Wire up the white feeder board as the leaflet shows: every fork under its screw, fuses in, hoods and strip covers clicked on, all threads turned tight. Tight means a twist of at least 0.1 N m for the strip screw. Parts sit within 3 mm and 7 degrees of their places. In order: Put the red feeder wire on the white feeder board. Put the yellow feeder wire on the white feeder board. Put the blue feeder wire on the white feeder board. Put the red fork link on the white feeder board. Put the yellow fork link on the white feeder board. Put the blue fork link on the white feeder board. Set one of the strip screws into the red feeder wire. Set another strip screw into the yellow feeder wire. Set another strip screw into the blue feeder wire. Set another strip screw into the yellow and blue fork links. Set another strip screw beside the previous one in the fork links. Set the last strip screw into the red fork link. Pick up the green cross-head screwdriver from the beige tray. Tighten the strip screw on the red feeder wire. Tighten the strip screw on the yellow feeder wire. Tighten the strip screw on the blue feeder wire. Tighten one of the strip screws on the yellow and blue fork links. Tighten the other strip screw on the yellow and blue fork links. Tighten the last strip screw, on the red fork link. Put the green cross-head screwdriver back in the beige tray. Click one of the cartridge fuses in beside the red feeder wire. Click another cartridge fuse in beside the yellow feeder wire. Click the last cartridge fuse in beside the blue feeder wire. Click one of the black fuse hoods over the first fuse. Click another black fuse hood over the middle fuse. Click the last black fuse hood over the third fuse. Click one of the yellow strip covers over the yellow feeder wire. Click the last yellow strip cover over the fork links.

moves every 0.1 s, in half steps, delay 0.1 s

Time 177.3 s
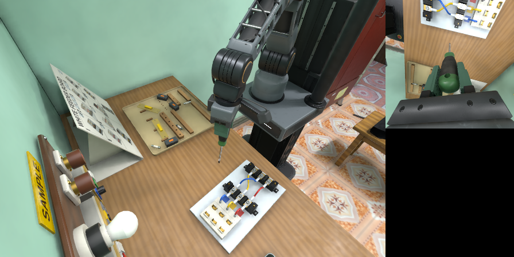C546 R526613354501600500464500407031e569534422

R540502440498420499500
R539502439500418500500
R538500441500418500500
R538502441500420500500
R538502441498424499500
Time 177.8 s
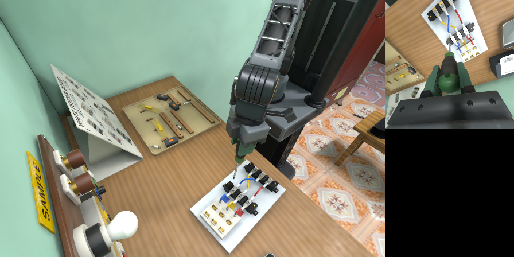C546 R537613339501600501537500407031e570538413

R538504443500432497500
R533504450500456500500
R526510459500482500500
R517524475
R506536492
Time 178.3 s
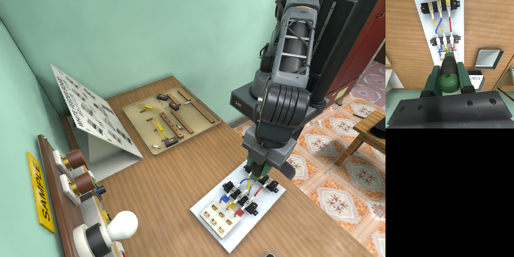C546 R546615326501600502571500430031e571544404

R500526500
R500510500
hold
hold
R503510500
R503520500499510502500
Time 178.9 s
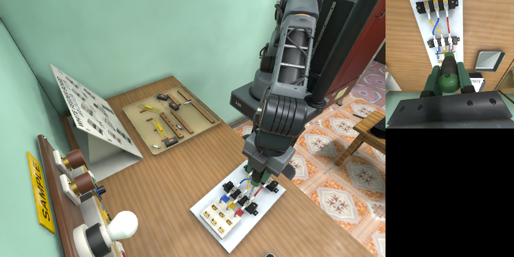C546 R546620325502600501571500430031e571545402

R503518500499550502500
R500506503498592499500
R500502503498614499500
R500502503500620500500
R502502501500618500500
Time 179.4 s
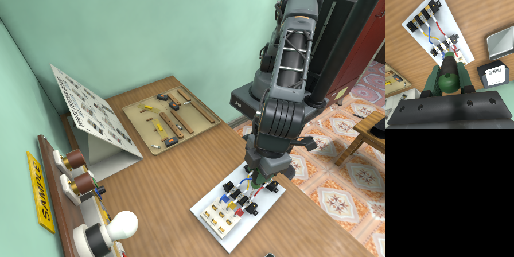C546 R546623325501600500522499403031e571545402

R500502503498620499500
R500502503498620499500
R502500501498612499500
R503500500500570500500
R501500498500528500500
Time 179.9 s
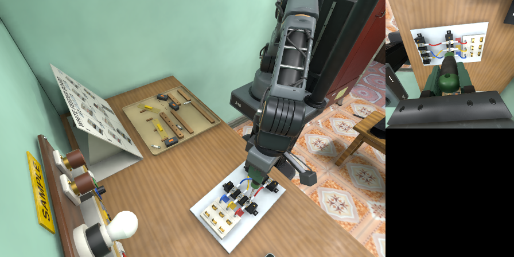C546 R547623326501600498425499433031e572544403

hold
hold
R500502500498546499500
R502502501498594499500
R503502500498614499500
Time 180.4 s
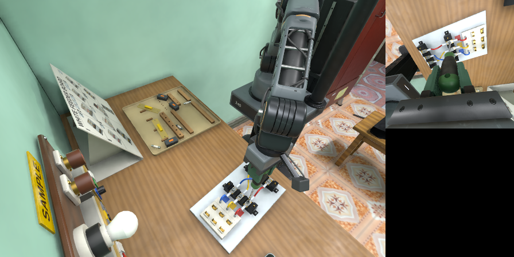C546 R547623326500600499411500454031e572544403

R504502498498616499500
R502502497498616499500
R501502498498616499500
R501502498498618499500
R502502497498616499500
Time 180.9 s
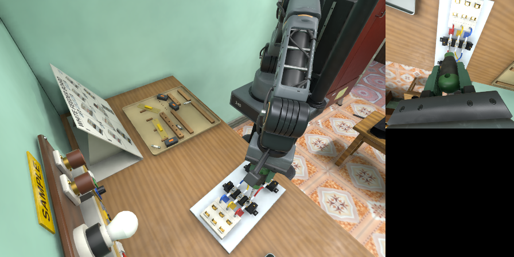C546 R548623326499600499416500554031e572544403

R501502496500618500500
R500502497500616500500
R500502497498616499500
R498502499498616499500
R497502498498616499500
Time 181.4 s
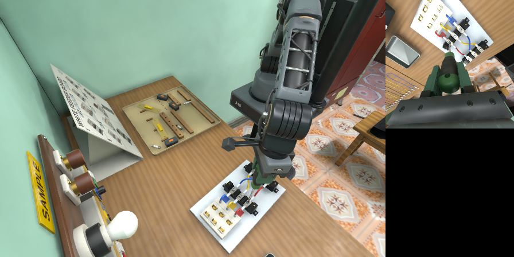C546 R548623325499600501507500600031e572545402

R497502498500618500500
R497502498500616500500
R497502498500616500500
R497502500500616500500
R497502500498608499500
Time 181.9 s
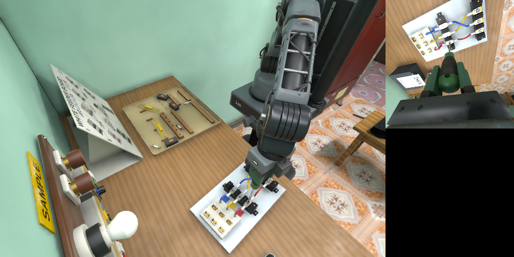C546 R547623324500600502591499542031e572546400

R499502502498570499500
R500502500500528500500
R500502500
hold
R500500500500494500500
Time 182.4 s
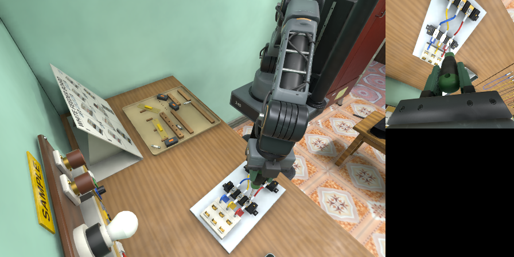C546 R547623325500600501600500490031e571546401

R500494500500474500500
R500488500500446500500
R502488501500416500500
R503494500500392500500
R503498500500380500500
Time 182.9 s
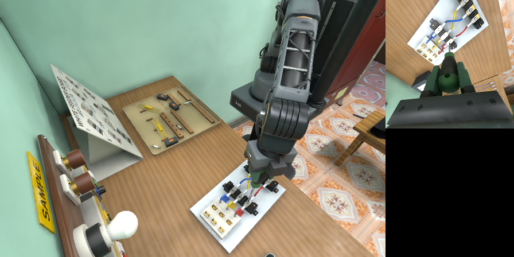C546 R547621325500600501596500527031e572545401

R502498501500376500500
R502498504500378500500
R502498504500378500500
R500500503500378500500
R500500503500378500500
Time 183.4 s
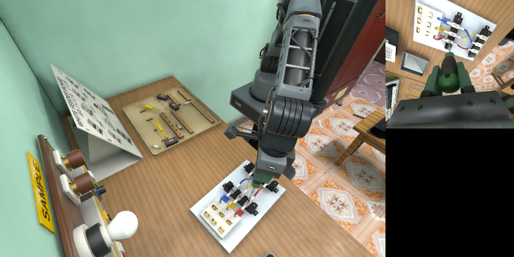C546 R548621325499600500519500598031e572544402

R500500503500378500500
R499500504500378500500
R498498503502376501500
R498498503502376501500
R497498500500378500500
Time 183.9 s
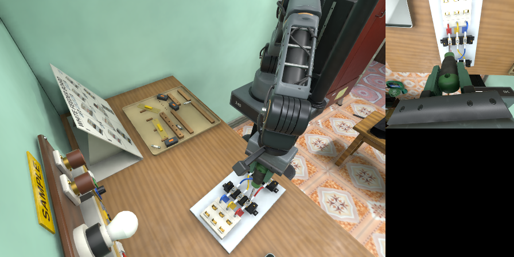C546 R548621326499600499420500560031e572544403

R497500500500378500500
R497500500500378500500
R497500500500378500500
R497498500500378500500
R498498499500378500500
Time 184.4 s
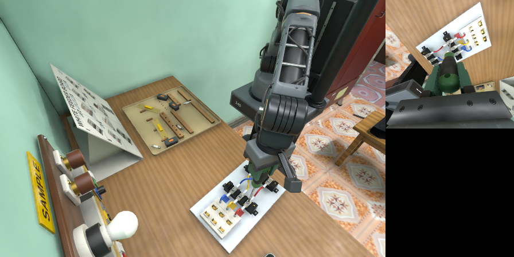C546 R547621326501600499411500454031e572544403

R497500498499378502500
R497502498499386502500
R498508499500426500500
R500512500500480500500
R502510501500542500500
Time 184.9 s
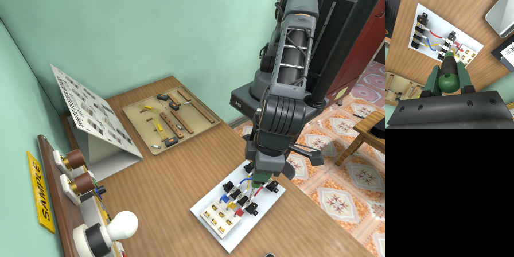C546 R547621325501600499489499401031e571545402

R502504504500590500500
R503504502500614500500
R502504501498618499500
R503504500498618499500
R503504500498618499500
